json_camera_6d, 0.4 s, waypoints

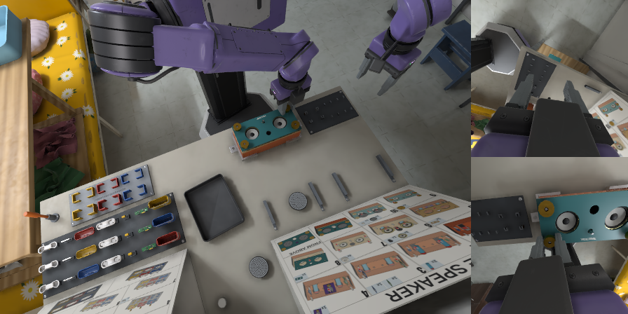R 154 -150 694, 11 36 93, -89 44 -7, 23. L 371 -205 621, 11 36 93, 58 74 -35, 63. Base. Camera 685, -11 -36 -93
{"right": {"position": [0.154, -0.150, 0.694], "rotation": [0.435, 0.822, -0.366, -0.894, 0.443, -0.068], "gripper": 0.023}, "left": {"position": [0.371, -0.205, 0.621], "rotation": [0.808, -0.575, 0.128, 0.579, 0.736, -0.352], "gripper": 0.063}, "base": [0.000, 0.000, 0.000]}

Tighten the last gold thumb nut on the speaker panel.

{"right": {"position": [0.154, -0.150, 0.693], "rotation": [0.562, 0.748, -0.353, -0.820, 0.559, -0.121], "gripper": 0.000}, "left": {"position": [0.371, -0.205, 0.622], "rotation": [0.808, -0.575, 0.128, 0.579, 0.736, -0.352], "gripper": 0.063}, "base": [0.000, 0.000, 0.000]}
